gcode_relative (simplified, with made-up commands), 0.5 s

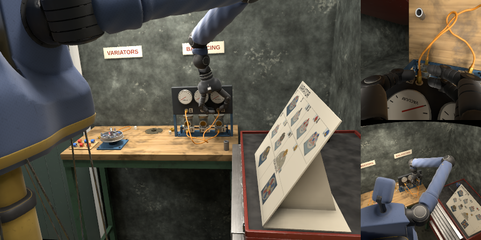R 842 -304 145, 22 -17 -96, -33 91 -24, 25, tips 0 -23 159, 15 21 160, -15 27 160. Base. Camera -548 -873 579, 83 47 -30, 47 -88 -7

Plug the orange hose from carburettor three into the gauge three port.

G91 G1 X-13.9 Y5.8 Z41.2 A0.0 B0.0 C0.0 S22.9
M100 (middle) 0.0 -5.0 0.6
